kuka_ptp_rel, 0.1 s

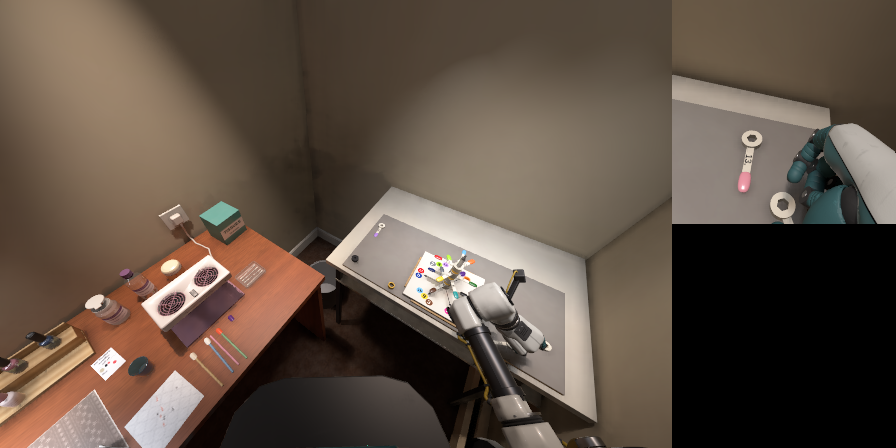R joints -8 27 99 -15 -104 144, 292 -514 845, 28 -31 -91, -74 -68 0, 21, tips 17 21 106, 17 72 107, 6 43 74, -10 40 66, -22 39 59. Torso joints 411. Base. Camera 74 -7 1516, 70 -1 -71, -2 -100 0

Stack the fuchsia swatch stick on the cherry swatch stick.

PTP_REL {A1 0.51, A2 -0.24, A3 -2.33, A4 0.51, A5 0.29, A6 2.82}
GRIP(21.3)
